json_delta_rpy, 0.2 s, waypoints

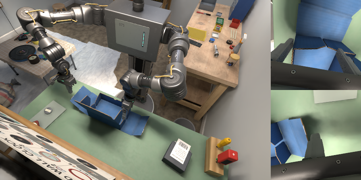R 483 -272 114, 14 7 -99, -5 -100 -8, 0. L 441 121 69, 20 0 -98, 98 -2 20, 102. Base. Camera 879 313 922, -58 -20 -79, -39 92 5

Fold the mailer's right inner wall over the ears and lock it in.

{"right": {"position": {"x": 4.4, "y": -4.5, "z": -48.3}, "rotation": {"roll": 2.5, "pitch": -0.5, "yaw": 2.3}}, "left": {"position": {"x": 1.8, "y": 0.1, "z": -6.1}, "rotation": {"roll": 0.0, "pitch": 1.4, "yaw": 0.0}, "grip": 0.92}}
